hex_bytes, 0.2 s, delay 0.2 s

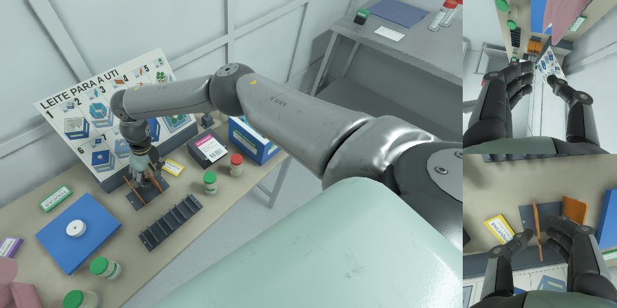R -279 697 388, -9 99 -8, -72 -12 -68, 21, tips 0 -20 145, 23 19 146, 0 18 146, -23 19 147. L -593 376 15, 39 70 59, -84 0 55, 24, tips 0 21 145, 23 -20 146, 0 -20 146, -23 -20 146. Base. Camera 786, 0 82 57, 100 0 0

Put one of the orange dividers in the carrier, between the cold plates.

800800800800800800F0A8008298008007D28018007DE8018007D3801800800800800800800CF1800800800800800800800800800800800800800800800
